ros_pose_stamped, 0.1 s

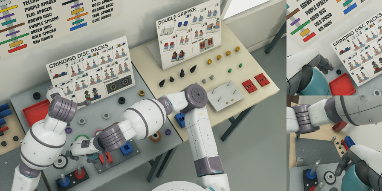R 552 169 199, -6 3 -100, 65 76 -2, 17, tips 24 31 134, 26 84 135, 8 54 93. L 769 167 297, 0 0 -100, -100 0 0, 119, tips 21 14 152, 30 -130 154, 6 -130 154. Base. Camera 86 334 1676, 36 -33 -87, -50 -86 11
right_pose: {position: {x: 0.5521, y: 0.1694, z: 0.1990}, orientation: {x: -0.344, y: -0.938, z: -0.003, w: 0.033}}
right_gripper: {position: 0.0174}
right_thumb: {thumb_x: 0.0244, thumb_y: 0.0315, thumb_z: 0.1335}
right_index: {index_x: 0.0257, index_y: 0.0844, index_z: 0.1354}
right_middle: {middle_x: 0.0083, middle_y: 0.0541, middle_z: 0.0929}
left_pose: {position: {x: 0.7689, y: 0.1667, z: 0.2972}, orientation: {x: 0.707, y: -0.707, z: -0.001, w: 0.000}}
left_gripper: {position: 0.1190}
left_thumb: {thumb_x: 0.0214, thumb_y: 0.0135, thumb_z: 0.1519}
left_index: {index_x: 0.0299, index_y: -0.1296, index_z: 0.1536}
left_middle: {middle_x: 0.0058, middle_y: -0.1301, middle_z: 0.1545}
base: {forward: 0.0000, left: 0.0000, turn_left: 0.000}

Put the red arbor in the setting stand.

right_pose: {position: {x: 0.5519, y: 0.1917, z: 0.1720}, orientation: {x: -0.344, y: -0.938, z: -0.008, w: 0.031}}
right_gripper: {position: 0.0172}
right_thumb: {thumb_x: 0.0244, thumb_y: 0.0316, thumb_z: 0.1335}
right_index: {index_x: 0.0255, index_y: 0.0838, index_z: 0.1354}
right_middle: {middle_x: 0.0091, middle_y: 0.0541, middle_z: 0.0931}
left_pose: {position: {x: 0.7692, y: 0.1663, z: 0.2975}, orientation: {x: 0.707, y: -0.707, z: 0.000, w: 0.000}}
